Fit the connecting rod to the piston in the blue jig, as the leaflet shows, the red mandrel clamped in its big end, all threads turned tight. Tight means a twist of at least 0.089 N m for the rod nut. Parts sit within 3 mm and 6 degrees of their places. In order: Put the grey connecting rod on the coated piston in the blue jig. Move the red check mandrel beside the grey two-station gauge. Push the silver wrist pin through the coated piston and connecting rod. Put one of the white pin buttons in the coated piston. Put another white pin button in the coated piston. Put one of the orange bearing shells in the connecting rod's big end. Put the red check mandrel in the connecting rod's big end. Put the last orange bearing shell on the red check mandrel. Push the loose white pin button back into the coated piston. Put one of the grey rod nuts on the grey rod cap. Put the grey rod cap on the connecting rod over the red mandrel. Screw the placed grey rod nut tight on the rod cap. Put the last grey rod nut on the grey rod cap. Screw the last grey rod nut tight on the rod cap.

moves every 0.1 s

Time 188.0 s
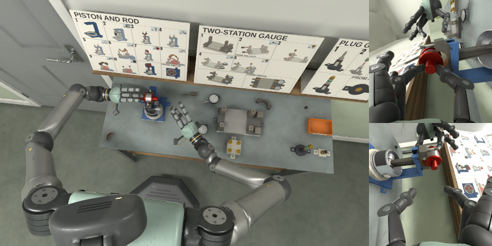C574 R492784338438498578505400502055t500463645i523603629m500535647r477603629e589742249 L455778357600496492506596528014t500517644i523423645m500485645r477423645e364743293

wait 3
L502499499
L503499500t500477489m500536478
hold
hold
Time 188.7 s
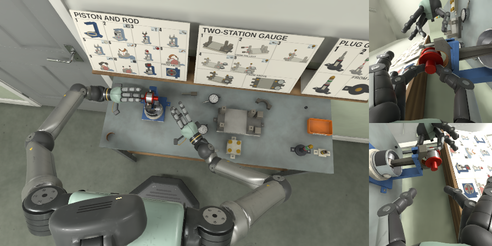C574 R492784338438498578505400502055t500463645i523603629m500535647r477603629e589742249 L456778357600496492506596528014t500517644i523423645m500485645r477423645e364743293

L500498498
hold
L499498498
L498498497
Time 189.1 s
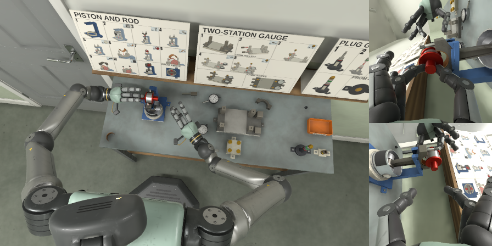C574 R492784338438498578505400502055t500463645i523603629m500535647r477603629e589742249 L455778357600496492506596529014t500517644i523423645m500485645r477423645e364743293

hold
hold
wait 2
L500501498
L500503498
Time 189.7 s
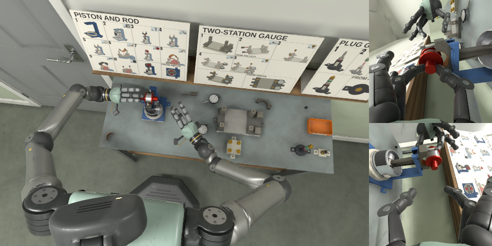C574 R492784338438498578505400502055t500463645i523603629m500535647r477603629e589742249 L455778356600496492506596528014t500517644i523423645m500485645r477423645e364743293

L500504499
L500503499
hold
L500499498
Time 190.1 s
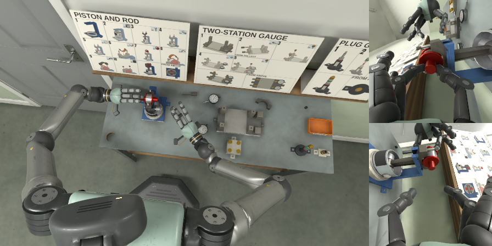C574 R492784338438498578505400502055t500463645i523603629m500535647r477603629e589742249 L455780356600496492506596528014t500517644i523423645m500485645r477423645e364743293

hold
hold
L500501499
L500503499
L500503499
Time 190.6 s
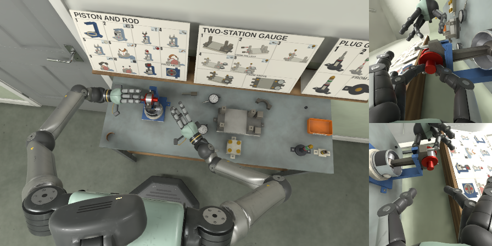C574 R492784338438498578505400502055t500463645i523603629m500535647r477603629e589742249 L455781356600496492506596529014t500517644i523423645m500485645r477423645e365743293

L500502498
L500501498
hold
L500499498
hold
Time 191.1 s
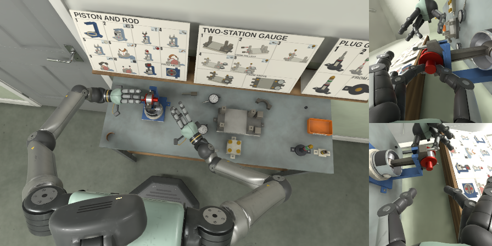C574 R492784338438498578505400502055t500463645i523603629m500535647r477603629e589742249 L455782357600496492506596528014t500517644i523423645m500485645r477423645e365743294

hold
Lt500488495m500520491
Lt500501500m500501500
Lm500499500
hold
Lt500501500
Li500498499m500499500r500498499
